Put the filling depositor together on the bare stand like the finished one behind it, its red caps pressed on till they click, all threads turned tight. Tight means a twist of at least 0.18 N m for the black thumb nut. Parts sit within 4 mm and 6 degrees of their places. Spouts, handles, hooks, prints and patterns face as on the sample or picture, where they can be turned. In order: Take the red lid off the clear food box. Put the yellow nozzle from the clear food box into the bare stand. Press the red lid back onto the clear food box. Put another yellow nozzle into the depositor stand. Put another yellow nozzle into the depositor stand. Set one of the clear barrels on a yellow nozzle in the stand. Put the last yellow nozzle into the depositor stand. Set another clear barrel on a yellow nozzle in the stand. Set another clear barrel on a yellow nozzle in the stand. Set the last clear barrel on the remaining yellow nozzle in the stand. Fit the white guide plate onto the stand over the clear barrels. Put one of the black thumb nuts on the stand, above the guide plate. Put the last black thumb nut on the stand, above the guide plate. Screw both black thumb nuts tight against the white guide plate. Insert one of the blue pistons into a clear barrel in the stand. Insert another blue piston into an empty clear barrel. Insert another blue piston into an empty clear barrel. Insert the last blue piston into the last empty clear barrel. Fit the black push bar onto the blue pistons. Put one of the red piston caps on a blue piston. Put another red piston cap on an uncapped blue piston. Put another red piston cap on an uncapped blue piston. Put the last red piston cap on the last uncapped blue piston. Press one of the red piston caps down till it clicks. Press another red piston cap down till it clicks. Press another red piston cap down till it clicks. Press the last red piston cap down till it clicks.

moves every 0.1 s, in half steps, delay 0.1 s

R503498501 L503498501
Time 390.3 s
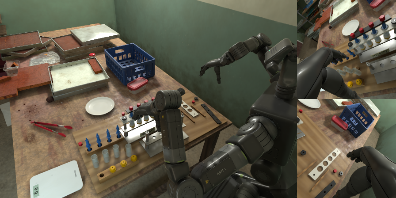C538 R591647485500600500429500571096t515488623i521606624m504606625r487607622l472604602e666610521 L503650398500600500571500429096t515512623i521394624m504394625r487393622l472396602e532656326

R504492498 L504492498
R505480498501500502500e494504501 L504478498501500502500e506474489
R505462498e491500500 L505460498e512452482
R505448498e494488496 L505446498e512436484
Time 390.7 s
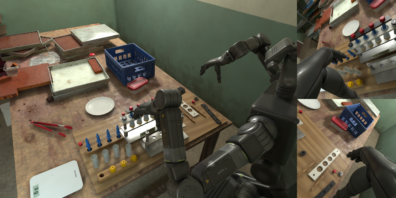C538 R591644485500600500429500571096t515488623i521606624m504606625r487607622l472604602e666610521 L502648398500600500571500429096t515512623i521394624m504394625r487393622l472396602e532654326

R505442498e494478492 L505440498e508438492
R502444499e496476491 L502442499e505444498
R501450502e498474490 L501446502e506448499
R501452502e500470491 L502450504e506450499
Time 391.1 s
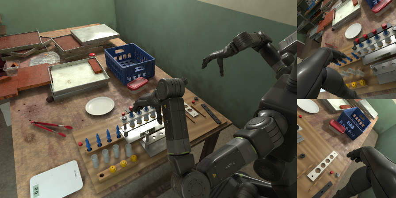C538 R591632485499600500429499571096t515488623i521606624m504606625r487607622l472604602e665605519 L503635397500600500571500429096t515512623i521394624m504394625r487393622l472396602e534639324

R503450501e500470491 L503448503e506450499
R503450501e499470492 L503450501e505450498
R503458501e499474492 L503456501e507456497
R503460501e499476492 L503458501e507456497
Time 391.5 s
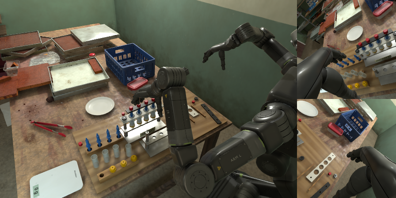C538 R591623485500600500429500571096t515488623i521606624m504606625r487607622l472604602e665600518 L503627398500600500571500429096t515512623i521394624m504394625r487393622l472396602e534631324

R501454502e496476491 L501454502e506452499
R501456502e494478492 L501456502e507452497
R501468502e495486493 L501468502e508456492
Re491502495 L503484501499500498500e506472493
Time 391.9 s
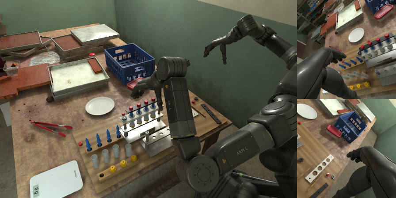C538 R591615485500600500429500571096t515488623i521606624m504606625r487607622l472604602e665595516 L503619398500600500571500429096t515512623i521394624m504394625r487393622l472396602e536622324

R503496501499500498500
R503498501
hold
L503494501
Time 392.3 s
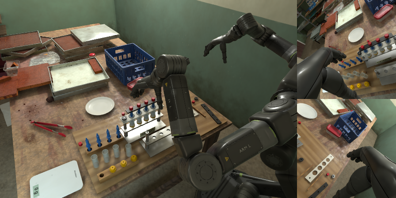C538 R591615485501600500429501571096t515488623i521606624m504606625r487607622l472604602e664596516 L503618398501600500571499429096t515512623i521394624m504394625r487393622l472396602e536619323

hold
B499499501
B494491506
B485479515
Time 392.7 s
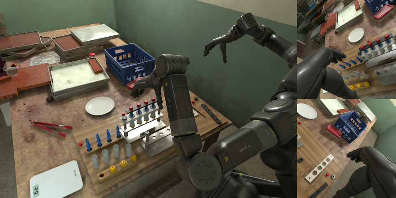C538 R591614485501600500429501571096t515488623i521606624m504606625r487607622l472604602e664596516 L503618398501600500571499430096t515512623i521394624m504394625r487393622l472396602e536619323

B476467525
B470459530
B470457531
B474463526
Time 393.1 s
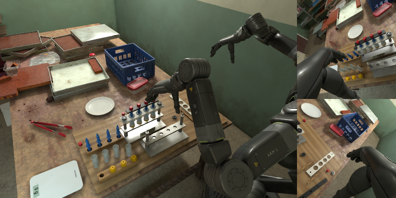C538 R605614483500600500424500565096t515488623i521606624m504606625r487607622l472604602e675596521 L525617389500600500577500436096t515512623i521394624m504394625r487393622l472396602e563619317

B482474519
B492488509
B499496506
B500495510
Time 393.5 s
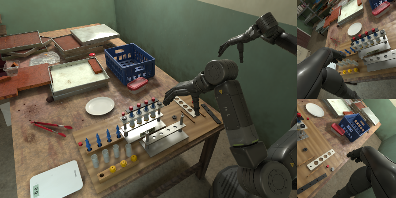C538 R610614484500600500421500562096t515488623i521606624m504606625r487607622l472604602e677596523 L533617386500600500579500439096t515512623i521394624m504394625r487393622l472396602e575619316

B499488520
B498480529
B497474537
B496469545
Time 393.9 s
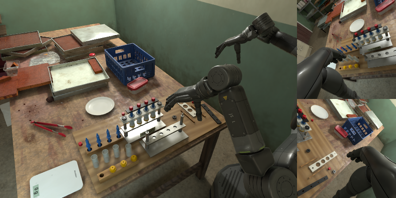C538 R607614482501600500417500556096t515488623i521606624m504606625r487607622l472604602e674596526 L537618380501600500583499444096t515512623i521394624m504394625r487393622l472396602e582619314

B496464552
B497460560
B497456566
B497453571
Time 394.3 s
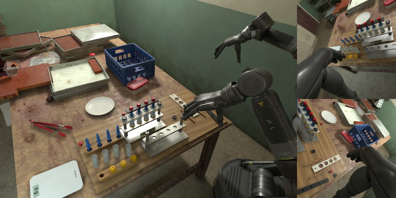C538 R606614481500600500409500542096t515488623i521606624m504606625r487607622l472604602e666596535 L553618369501600500591500458096t515512623i521394624m504394625r487393622l472396602e606619311

B497449576
B497447579
B496445581
B496444584
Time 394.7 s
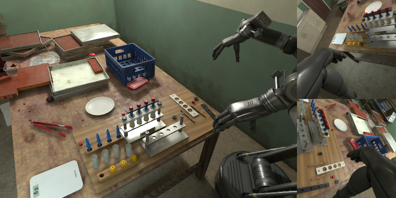C538 R604614480500600500402500521096t515488623i521606624m504606625r487607622l472604602e650596544 L577618359500600500598500479096t515512623i521394624m504394625r487393622l472396602e640619313

B497443585
B497443585
B497444584
B497445582
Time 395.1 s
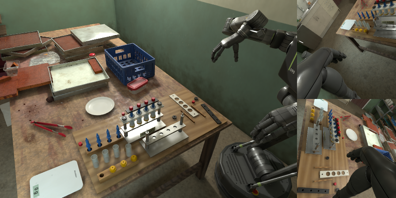C538 R602614477500600500400500496096t515488623i521606624m504606625r487607622l472604602e631596551 L606618353500600501600500504096t515512623i521394624m504394625r487393622l472396602e679619325

B497447579
B497449575
B497453570
B497457564
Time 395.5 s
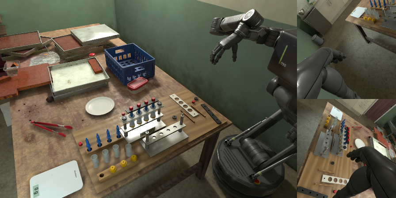C538 R600614474500600500404500474096t515488623i521606624m504606625r487607622l472604602e611596553 L632618355500600501596500527096t515512623i521394624m504394625r487393622l472396602e711619344

B497462558
B497466551
B497470545
B497475537
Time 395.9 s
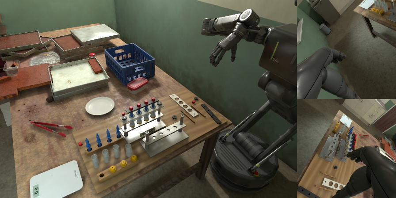C538 R599614472500600500409500458096t515488623i521606624m504606625r487607622l472604602e596596551 L650618359500600501591500542096t515512623i521394624m504394625r487393622l472396602e731619363

B498481528
B499487519
B499493510
B500495503
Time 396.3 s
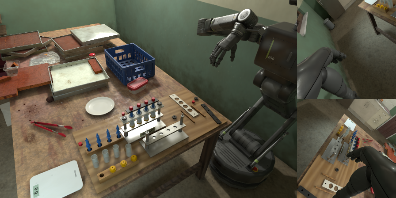C538 R599614472500600500413500451096t515488623i521606624m504606625r487607622l472604602e589596549 L659618363500600500587500549096t515512623i521394624m504394625r487393622l472396602e740619374

B501487498
B503473497
R494500511 B504458496
B505447495
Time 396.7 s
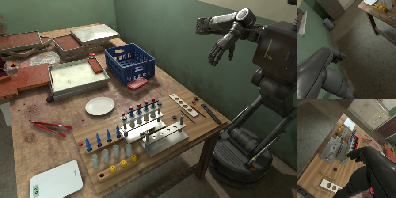C538 R596614476500600501413500451096t515488623i521606624m504606625r487607622l472604602e586596554 L655619367500600501587500549096t515512623i521394624m504394625r487393622l472396602e737619379

B506440493
B506438493
B506441494
B505447495
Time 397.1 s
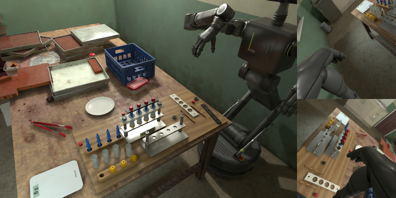C538 R579615501501600500412500453096t515488623i521606624m504606625r487607622l472604602e573596577 L636617392500600500588500547096t515512623i521394624m504394625r487393622l472396602e720619398

B504456495
B503469496
B502483498
B502492499
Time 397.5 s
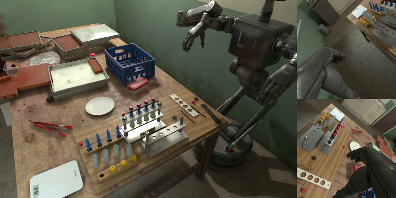C538 R569614518501600500411500454096t515488623i521606624m504606625r487607622l472604602e562596595 L625617407501600500589500546096t515512623i521394624m504394625r487393622l472396602e707619415

B505491497
B511481494
B517469490
B523458487
